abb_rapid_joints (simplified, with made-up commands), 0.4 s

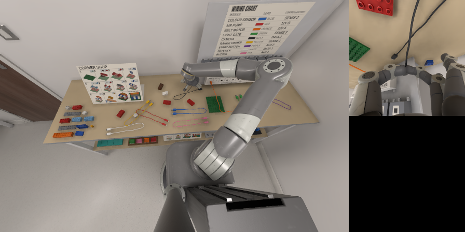R joints 49 66 70 112 -129 79 -1, 677 -51 100, 42 -28 -87, 65 75 8, 0, tips 0 -14 158, 30 94 177, 0 5 162, -30 94 176. Torso joints 754. Base. Head -4 62. Camera 4 152 824, 47 -3 -88, -7 -100 0
MoveAbsJ [48.7,66.0,69.7,111.9,-128.6,78.6,-0.9], v10, fine, tool0;
g_MoveTo 0.0;
Set_thumb [0.0,-13.8,158.3];
Set_index [30.3,94.3,176.6];
Set_middle [0.0,4.9,161.8];
Set_ring [-30.3,93.9,176.4];
Set_torso [754.0];
Set_base [0.0,0.0,0.0];
Set_head [-4.0,61.9];

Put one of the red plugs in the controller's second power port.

MoveAbsJ [43.6,68.9,69.8,105.3,-127.4,74.1,-9.7], v200, fine, tool0;
Set_thumb [0.0,-3.8,152.3];
Set_index [30.3,93.7,176.3];
Set_middle [0.0,-11.2,150.8];
Set_ring [-30.3,94.2,176.2];
Set_head [-3.9,61.9];
